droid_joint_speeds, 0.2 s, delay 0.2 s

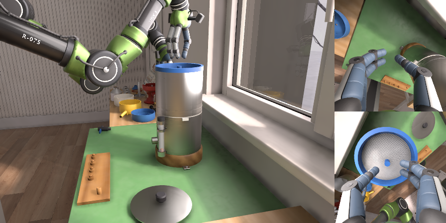R joints -18 56 88 18 -110 163, 659 -8 392, -6 -4 -100, -69 -72 7, 45, tips 0 -34 145, 12 29 146, -12 29 147. L joints 6 36 98 41 -107 133, 655 212 263, 8 -3 -100, 48 -88 6, 18, tips 0 18 145, 12 -17 146, -12 -17 146. Torso joints 527. Base. Camera 450 -850 452, 18 94 -29, 98 -19 -1

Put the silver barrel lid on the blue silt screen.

[0.44, -0.44, 0.78, 0.37, 0.00, -0.02, 0.67, 0.000, 0.000, 0.000, 0.000, 0.000, 0.000, 0.000, 0.000, 0.000, 0.01, 0.00, 0.00, 0.00, 0.00, 0.00, 0.85, 0.000, 0.000, 0.000, 0.000, 0.000, 0.000, 0.000, 0.000, 0.000, 0.001, 0.000, 0.000, 0.00]
